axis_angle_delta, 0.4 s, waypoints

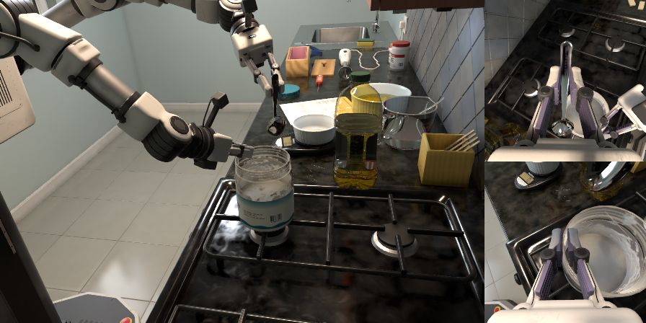R 748 36 180, 44 75 -50, 86 -51 0, 5. L 826 -1 340, 46 -72 -52, -88 -44 -18, 12. Camera 945 -688 567, -24 84 -48, 97 22 -9

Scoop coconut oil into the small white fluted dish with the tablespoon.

right position: 0.0 0.0 -0.2; rotation: -0.44 -0.46 0.77 0.8; gripper: 0.0
left position: 0.9 -3.1 2.0; rotation: -0.80 0.34 0.50 14.4; gripper: 0.0
